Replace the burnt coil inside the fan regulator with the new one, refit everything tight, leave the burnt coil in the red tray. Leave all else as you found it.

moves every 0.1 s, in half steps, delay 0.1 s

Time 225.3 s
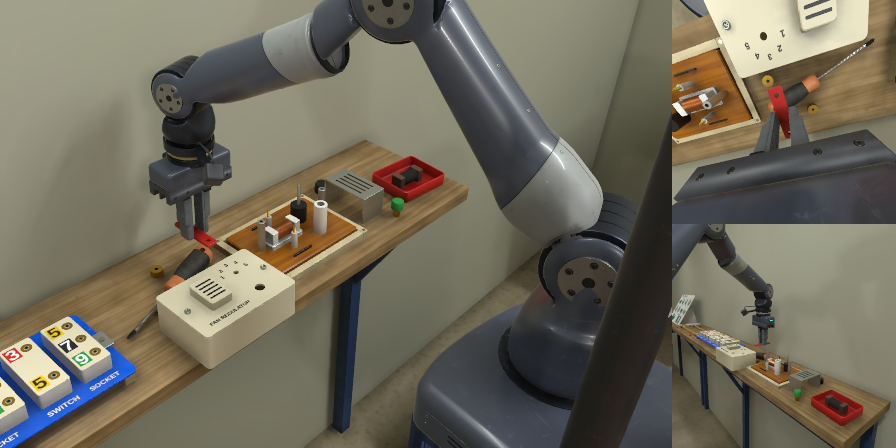C535 R457665473499600500434500425017e522559443

R592482552500502500500
R589488552
R577502544
R563514535502500499500
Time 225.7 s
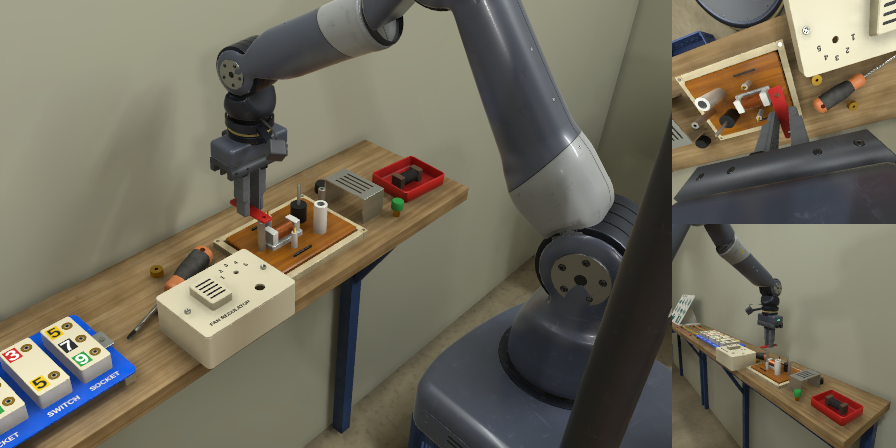C535 R476661484499600500433499426017e534552447

R540524522
R520528512
R508522504
R504512502
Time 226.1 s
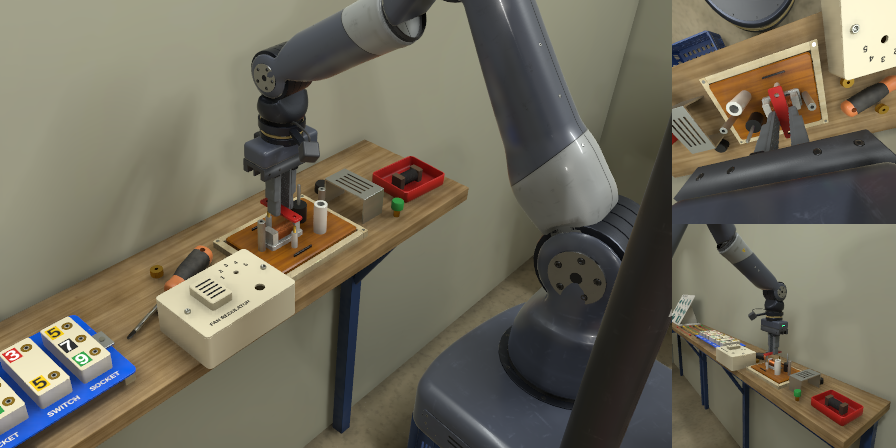C535 R485665489499600500433500426017e537552450

R503504500
R502502499
hold
hold
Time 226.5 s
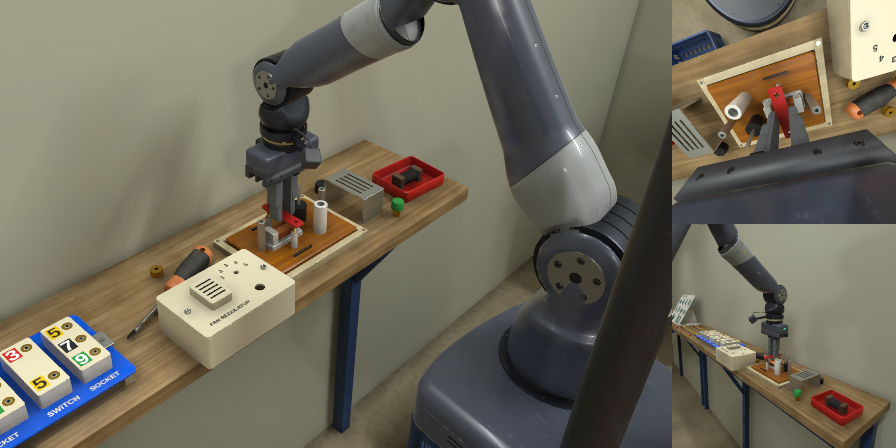C535 R486668490499600500433500426017e536552451

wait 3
R501500502
R500502503
R500506503
R500508500
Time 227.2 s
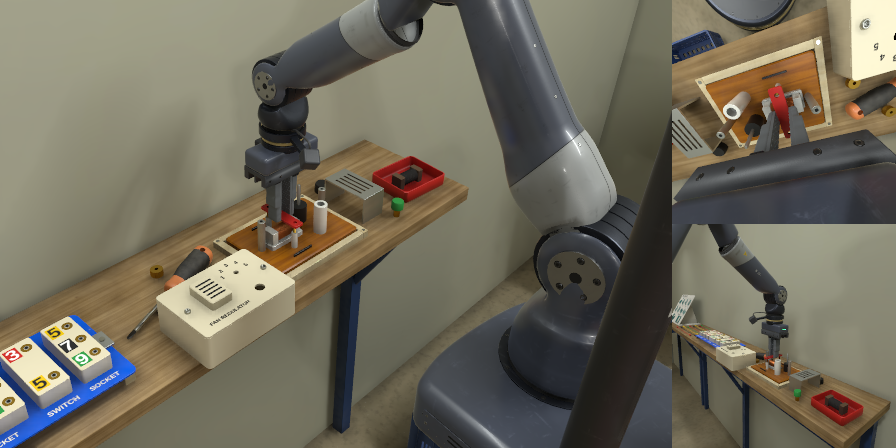C535 R485668490499600500433500426017e536553451

R500508500
R502508499
R503508500
R503508500
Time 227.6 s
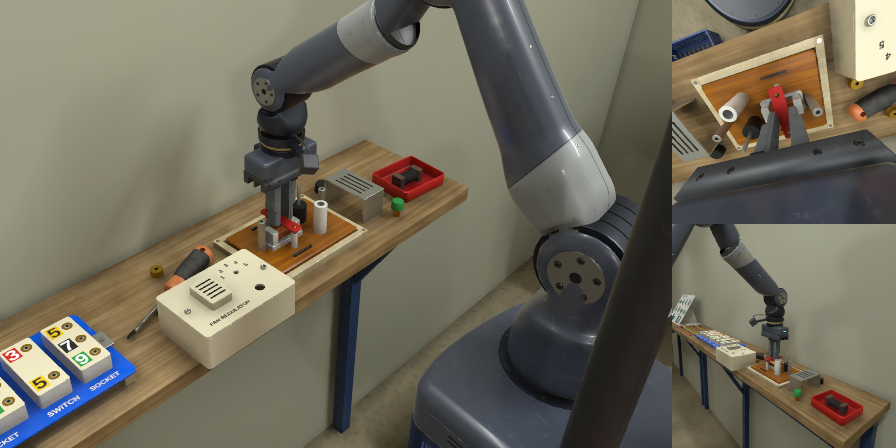C535 R485670490499600500433500426017e535554452

R502508499
R502510499
R502508499
R503498500
